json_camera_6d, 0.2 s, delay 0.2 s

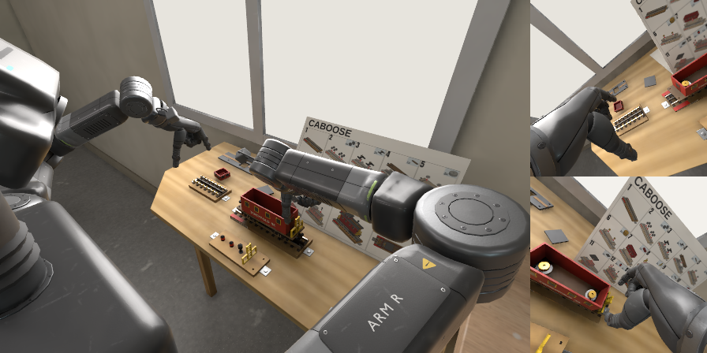R 80 85 686, 4 83 56, 65 -45 61, 41, tips 15 8 124, 15 85 125, 7 43 74, -10 40 66, -22 39 60. L -208 -63 793, 4 82 57, -63 46 -62, 72, tips 15 12 123, 16 -105 124, 6 -44 75, -10 -40 66, -22 -39 60. Base. Camera 586, -3 -82 -56
{"right": {"position": [0.080, 0.085, 0.686], "rotation": [-0.759, -0.337, 0.557, 0.650, -0.450, 0.613], "gripper": 0.041, "thumb": [0.015, 0.008, 0.124], "index": [0.015, 0.085, 0.125], "middle": [0.007, 0.043, 0.074], "ring": [-0.010, 0.040, 0.066], "little": [-0.022, 0.039, 0.060]}, "left": {"position": [-0.208, -0.063, 0.793], "rotation": [0.773, 0.338, -0.538, -0.634, 0.458, -0.623], "gripper": 0.072, "thumb": [0.015, 0.012, 0.123], "index": [0.016, -0.105, 0.124], "middle": [0.006, -0.044, 0.075], "ring": [-0.010, -0.040, 0.066], "little": [-0.022, -0.039, 0.060]}, "base": [0.000, 0.000, 0.000]}

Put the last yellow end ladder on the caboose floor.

{"right": {"position": [0.106, 0.094, 0.656], "rotation": [-0.759, -0.337, 0.557, 0.650, -0.450, 0.612], "gripper": 0.041, "thumb": [0.014, 0.008, 0.124], "index": [0.015, 0.085, 0.125], "middle": [0.007, 0.043, 0.074], "ring": [-0.010, 0.040, 0.065], "little": [-0.021, 0.039, 0.059]}, "left": {"position": [-0.185, -0.035, 0.775], "rotation": [0.770, 0.338, -0.541, -0.637, 0.456, -0.622], "gripper": 0.052, "thumb": [0.015, -0.003, 0.124], "index": [0.015, -0.090, 0.125], "middle": [0.006, -0.044, 0.074], "ring": [-0.010, -0.040, 0.066], "little": [-0.021, -0.038, 0.059]}, "base": [0.000, 0.000, 0.000]}
